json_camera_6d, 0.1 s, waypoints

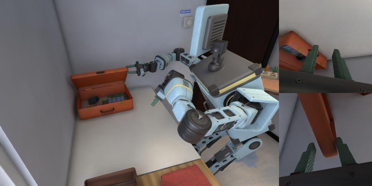R -93 -185 1254, -97 14 -19, 19 92 -33, 42. L 90 56 942, -45 64 63, -42 46 -78, 30. Base. Camera 773, -3 -86 -50
{"right": {"position": [-0.093, -0.185, 1.254], "rotation": [-0.126, 0.355, 0.926, 0.195, 0.924, -0.328], "gripper": 0.042}, "left": {"position": [0.090, 0.056, 0.942], "rotation": [0.784, 0.617, -0.060, -0.424, 0.464, -0.778], "gripper": 0.030}, "base": [0.000, 0.000, 0.000]}

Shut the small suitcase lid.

{"right": {"position": [-0.093, -0.185, 1.254], "rotation": [-0.127, 0.357, 0.925, 0.194, 0.924, -0.330], "gripper": 0.042}, "left": {"position": [0.090, 0.057, 0.941], "rotation": [0.788, 0.613, -0.054, -0.416, 0.465, -0.782], "gripper": 0.030}, "base": [0.000, 0.000, 0.000]}
